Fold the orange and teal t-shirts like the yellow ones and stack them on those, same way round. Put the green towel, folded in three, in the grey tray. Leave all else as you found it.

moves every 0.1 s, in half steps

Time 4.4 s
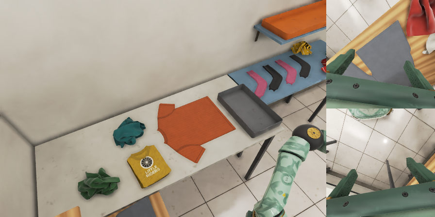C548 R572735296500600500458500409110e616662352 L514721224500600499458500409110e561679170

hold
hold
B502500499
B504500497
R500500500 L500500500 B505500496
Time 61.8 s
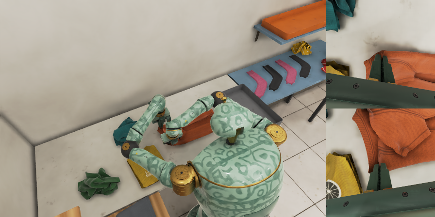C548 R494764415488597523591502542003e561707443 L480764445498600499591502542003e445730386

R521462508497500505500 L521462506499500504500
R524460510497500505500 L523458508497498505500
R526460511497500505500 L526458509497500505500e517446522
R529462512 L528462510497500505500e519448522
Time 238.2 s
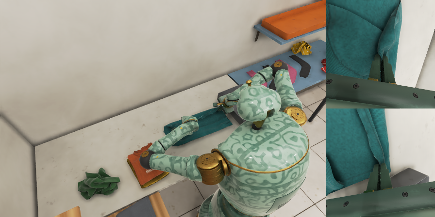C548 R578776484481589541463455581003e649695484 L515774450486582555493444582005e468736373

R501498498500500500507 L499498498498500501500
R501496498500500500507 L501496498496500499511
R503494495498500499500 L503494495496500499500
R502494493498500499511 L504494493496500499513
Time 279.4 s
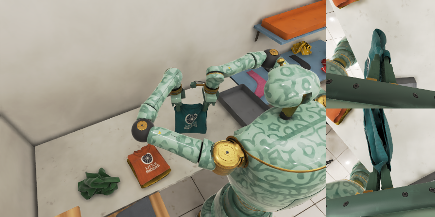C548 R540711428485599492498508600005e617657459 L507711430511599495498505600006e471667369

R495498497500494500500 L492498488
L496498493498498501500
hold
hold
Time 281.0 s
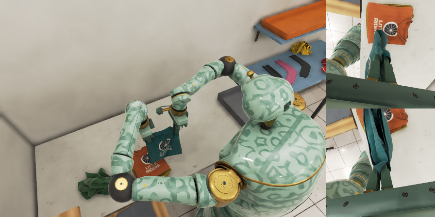C548 R500711392489599487461507592005e565657449 L469711381512599500460505591006e459666314

B503521563
B502518554
B502514541
B502509528
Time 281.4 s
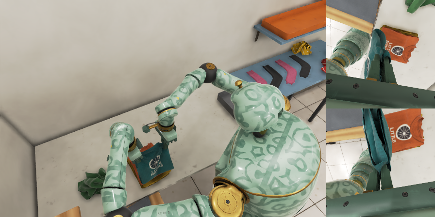C548 R489711374491599486448507585005e542657438 L459711358512599502447505585006e459667288

B501504513
hold
hold
hold
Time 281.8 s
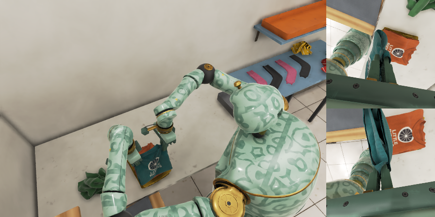C548 R488711373491599486446507584005e539657437 L459711356512599501446505584006e460667284

hold
hold
hold
hold
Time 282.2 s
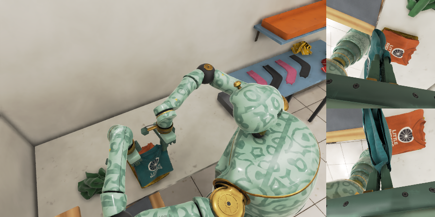C548 R488711373491599486446507584005e539657437 L459711356512599501446505584006e460666284

hold
hold
hold
hold
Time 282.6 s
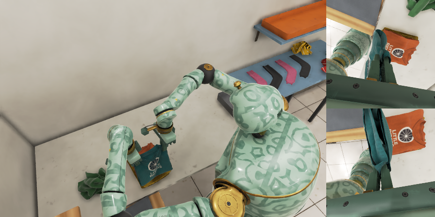C548 R488711373491599486446507584005e539657437 L459711356512599501446505584006e460666284

hold
hold
R499500502 L501500502
R498502507 L498504507
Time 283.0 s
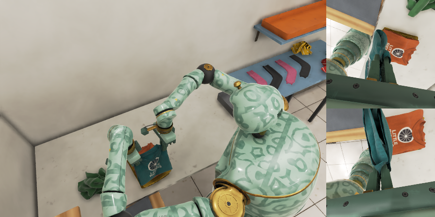C548 R488711373491599486446507584005e539657437 L459711357512599501446505584006e460667285

R496508514500498500500 L495508512500498500500
R493512519 L494512516
R490518522500498500500 L491518519500498500500
R488522522500496500500 L490522522500496500500
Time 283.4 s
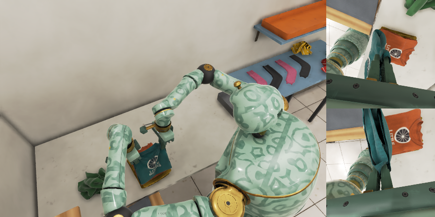C548 R486714377492599486445508583005e539658439 L457714360512599501445506583006e459668288

R488524522 L490524522
R490524522501496502500 L491526517501496502500
R491528519 L494528514
R492530515500498500500 L495530512500498500500
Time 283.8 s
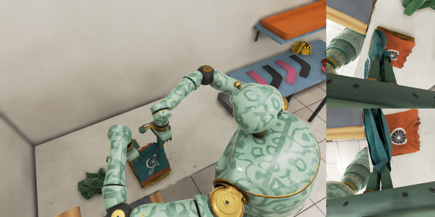C548 R484720381492599486443507582005e540662440 L455720364512599502443506582006e458671292

R493532512500498500500 L495530510502498499500
R493532512 L493532511
R492532515500498500500 L493530512500498500500
R492530515500498500500 L492528515
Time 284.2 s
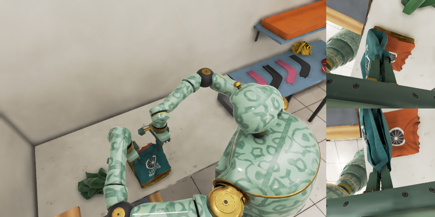C548 R482727384493599485442508581005e540666441 L453727367513599502442506581006e458676294

R492524515 L492524515
R493518512 L493518512
R495512510 L495510510
R498508507 L497506505
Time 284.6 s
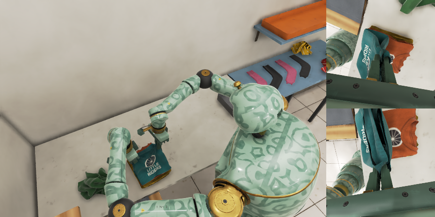C548 R480731387492599485442508581005e540669442 L452731369513599502442506581006e458678297

L499502502
hold
hold
R500498500
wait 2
R501500502 L501500502
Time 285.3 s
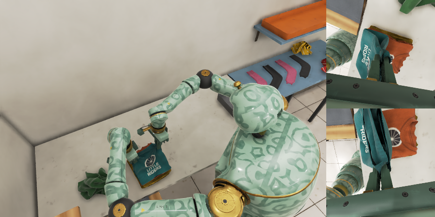C548 R480731387492599485442508581005e540669442 L452731369512599502442506581006e458678297

R499502504 L497502505
R495506510 L495506510
R492510515 L492508515
R489514520 L489514520
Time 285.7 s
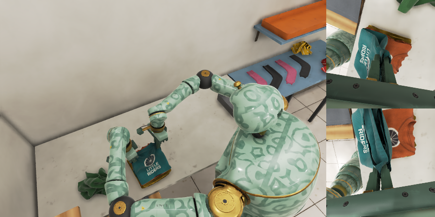C548 R479733389492599485442508581005e540670442 L450733371513599502442506581006e458679300

R486516523 L487518525
R485520525 L487520525
R487522525 L486520523
R487522525 L486522523
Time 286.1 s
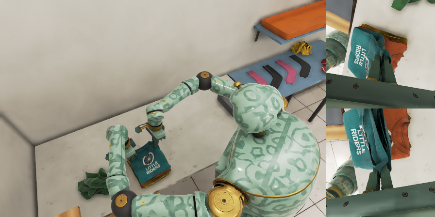C548 R475737394492599485442508581005e540673442 L447737377513599502442506581006e458682306

R488524522 L486524523
R487526520 L488526522
R487526520 L487526520
R489528520 L487528519
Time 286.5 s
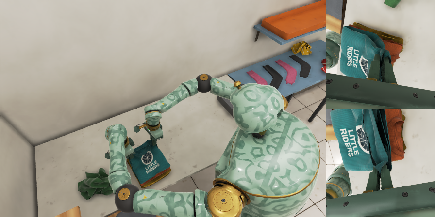C548 R472743399492599485442508581005e540676442 L444743381513599502442506581006e460685312

R491528517 L489528520
R491530517 L491528517
R490530515 L492530515
R490530515 L492530515
